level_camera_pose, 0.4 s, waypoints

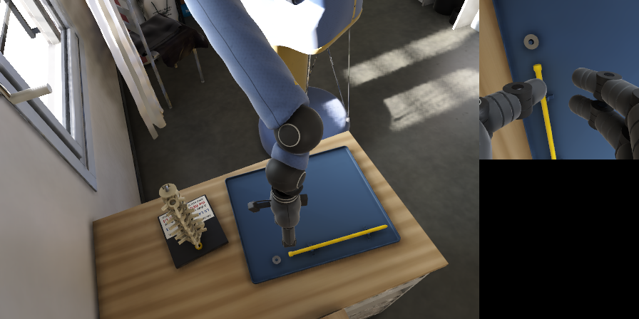R 29 805 351, 0 100 0, -7 0 100, 24, tips 0 -24 176, 15 22 178, -15 22 178. Base. Camera 935, -9 81 58, 99 11 0
R507701338500600500493500600024t500500500i500500500m500500500 B500500500

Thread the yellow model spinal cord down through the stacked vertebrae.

R515716331500600499476501597024m500501501
